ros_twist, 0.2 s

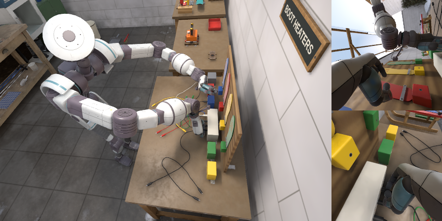R 861 77 27, 24 43 -87, 15 -90 -41, 0, tips 23 46 133, 27 71 136, 9 56 79. L 887 229 254, 93 -36 -6, 26 78 -57, 11, tips 24 -36 133, 26 -80 136, 9 -54 93. Base. Camera 993 -602 1127, -32 54 -78, 92 38 -11

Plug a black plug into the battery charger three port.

right_twist: {linear: {x: 0.008, y: 0.001, z: 0.000}, angular: {x: 0.00, y: 0.00, z: 0.00}}
right_gripper: {position: 0.000}
right_thumb: {thumb_x: -0.004, thumb_y: -0.023, thumb_z: 0.021}
right_index: {index_x: -0.005, index_y: 0.030, index_z: 0.027}
right_middle: {middle_x: 0.000, middle_y: 0.000, middle_z: 0.000}
left_twist: {linear: {x: 0.000, y: 0.000, z: 0.000}, angular: {x: 0.00, y: 0.00, z: 0.00}}
left_gripper: {position: 0.011}
left_thumb: {thumb_x: 0.000, thumb_y: 0.000, thumb_z: 0.000}
left_index: {index_x: 0.000, index_y: 0.000, index_z: 0.000}
left_middle: {middle_x: 0.000, middle_y: 0.000, middle_z: 0.000}
cmd_vel: {linear: {x: 0.000, y: 0.000}, angular: {z: 0.00}}
